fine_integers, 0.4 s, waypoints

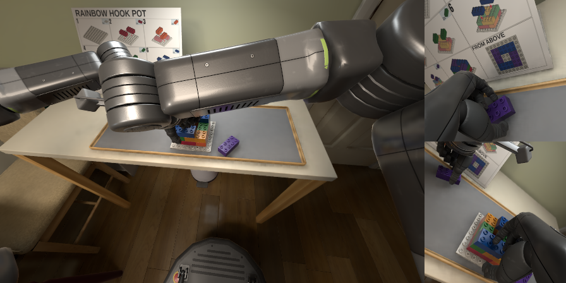R 444 130 903, 5 1 -100, 100 -4 4, 22, tips 15 20 124, 15 70 124, 6 43 74, -10 40 66, -21 40 59. L 619 296 849, 0 0 -100, -90 -43 0, 24, tips 15 -20 124, 15 -74 126, 7 -44 74, -10 -41 66, -22 -39 59. Base. Head 6 39. Camera 194 10 1199, 60 8 -79, 11 -99 -3
44379,12960,90261,22462,21597,600,2204,1511,1977,12418,1485,7038,12443,641,4323,7411,-960,3987,6554,-2132,3952,5905,61899,29562,84865,26520,-16793,-15,2393,1478,-1983,12411,1527,-7396,12554,656,-4357,7393,-1021,-4058,6636,-2164,-3915,5934,0,0,0,1087,6785

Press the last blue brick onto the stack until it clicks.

43398,12967,89989,22553,21818,-83,2628,1525,1903,12425,1478,7864,12672,636,4330,7429,-960,3987,6561,-2113,3946,5836,62123,29689,84777,26512,-16785,-25,1760,1478,-2383,12411,1527,-6896,12554,653,-4359,7404,-1024,-4062,6653,-2149,-3935,5866,22,9,1,1093,6775
